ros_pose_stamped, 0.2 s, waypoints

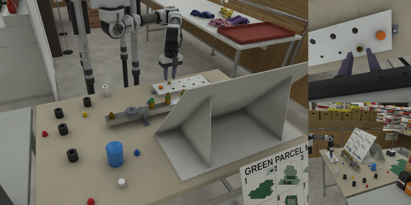R 531 205 907, 0 0 -100, -1 -100 0, 33. Base. Camera 1413 -265 1482, -73 32 -60, 39 92 2
pose: {position: {x: 0.5312, y: 0.2050, z: 0.9073}, orientation: {x: -1.000, y: 0.007, z: -0.002, w: 0.002}}
gripper: {position: 0.0332}
base: {forward: 0.0000, left: 0.0000, turn_left: 0.000}

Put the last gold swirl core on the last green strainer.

pose: {position: {x: 0.5319, y: 0.2047, z: 0.9008}, orientation: {x: -1.000, y: 0.007, z: -0.002, w: 0.002}}
